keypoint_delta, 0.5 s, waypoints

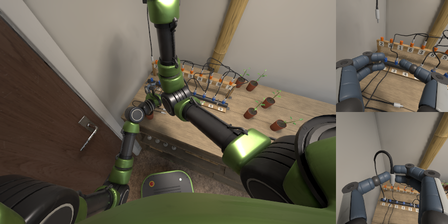R -40 163 600, 20 34 92, 98 -6 -20, 5, tips 0 -11 126, 12 10 130, -12 12 130. L -53 545 495, 13 17 98, 99 0 -13, 28, tips 0 23 130, 12 -22 131, -12 -22 131. Base. Camera 1608, 0 86 51, 100 0 0

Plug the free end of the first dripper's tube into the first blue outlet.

R500500500505500499495500501t500506497i500494497m500493496 L493475516494509499494512496t500500500i500500500m500500500 B500500500
